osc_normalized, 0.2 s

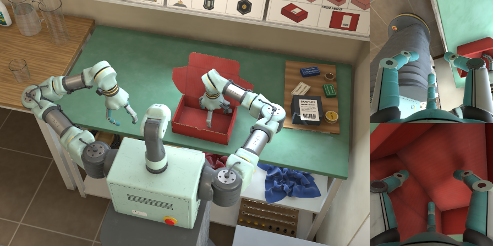R 547 -75 39, 10 0 -99, -48 88 -5, 99, tips 0 -58 146, 50 29 147, -50 29 146. L 320 225 199, -1 -26 -97, 99 15 -5, 60, tips 0 38 147, 33 -19 146, -33 -19 146. Base. Camera -672 -285 1553, 59 16 -79, 25 -97 -1

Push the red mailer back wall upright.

[-0.003, 0.000, 0.002, 0.000, 0.000, 0.000, -0.41, 0.000, 0.000, 0.000, 0.000, 0.000, 0.000, 0.000, 0.000, 0.000, -0.004, 0.000, 0.001, 0.000, 0.000, 0.000, 0.15, 0.000, 0.000, 0.000, 0.000, 0.000, 0.000, 0.000, 0.000, 0.000, 0.020, 0.006, 0.000]
